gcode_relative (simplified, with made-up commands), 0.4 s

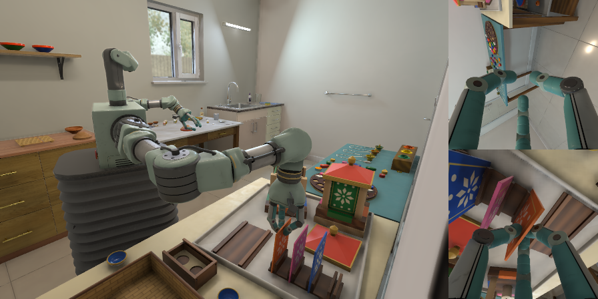R 359 -600 125, -1 2 -100, -43 90 2, 0, tips 0 -10 146, 5 4 145, -5 4 145. L 479 357 221, 44 -70 -57, -66 17 -73, 32, tips 0 19 146, 17 -10 146, -29 -17 146. Base. Camera -38 -1010 521, 44 85 -30, 89 -46 1

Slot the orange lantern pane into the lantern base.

T1 G91 G1 X6.4 Y6.8 Z38.0 A0.0 B0.1 C-2.5 S31.1
T2 G91 G1 X0.0 Y0.0 Z0.0 A0.0 B0.0 C0.0 S32.8
